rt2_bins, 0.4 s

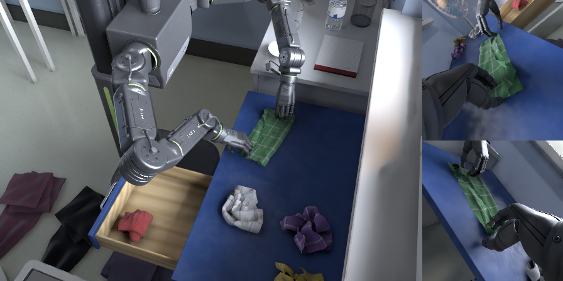R 387 -155 128, 13 6 -99, 92 36 14, 32, tips 13 17 104, 18 62 105, 3 61 105, -11 60 102, -24 63 92. L 477 57 122, 0 0 -100, -9 100 0, 25, tips 13 -20 105, 18 -57 105, 3 -58 105, -11 -58 103, -23 -60 92. Base. Camera 606 -992 1217, -23 60 -77, 95 32 -3

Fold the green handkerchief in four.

0 124 127 128 117 155 123 156 128 128 128 128 128 128 128 128 128 128 128 128 128 128 128 128 128 128 128 128 128 174 128 128 128 128 128 128 128 128 128 128 128 128 128 128 128 128 128 128
